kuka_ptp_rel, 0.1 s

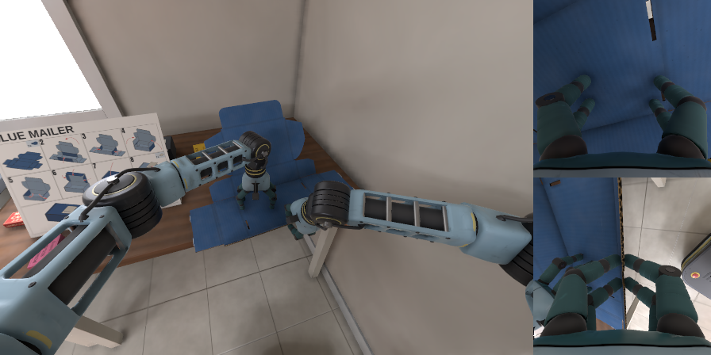R joints 78 39 -89 118 -126 73 59, 478 -53 832, 44 19 -88, -81 -35 -47, 0, tips 18 -8 127, 19 7 127, -19 9 128, -19 -7 127. L joints 79 11 -86 56 -100 86 140, 574 69 796, 0 0 -100, -10 100 0, 80, tips 19 48 131, 19 -48 131, -19 -48 131, -19 48 131. Torso joints 603. Base. Head 4 42. Camera 132 5 1310, 74 5 -67, 7 -100 0

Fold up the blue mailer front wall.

R: PTP_REL {A1 0.71, A2 -1.34, A3 0.73, A4 -3.17, A5 2.89, A6 0.65, A7 -2.53}
R: GRIP(2.7)
R: SET_thumb({thumb_x 0.0, thumb_y -1.0, thumb_z 0.1})
R: SET_middle({middle_x 0.0, middle_y 1.3, middle_z 0.3})
L: PTP_REL {A1 -0.01, A2 -0.09, A3 0.00, A4 -0.18, A5 0.01, A6 -0.01, A7 -0.09}
